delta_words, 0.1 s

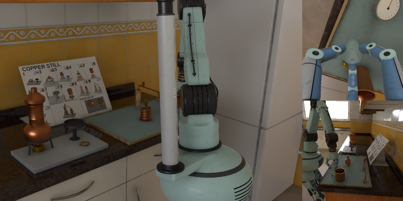R 172 576 1622, 0 100 1, -70 0 71, 29, tips 0 -23 146, 19 11 147, -20 12 146. Base. Camera 630, 1 31 95, 100 -3 0

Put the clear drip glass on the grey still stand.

R left 3 up 23 near 6 close 15t500507497i491493496m507495497 B500500500
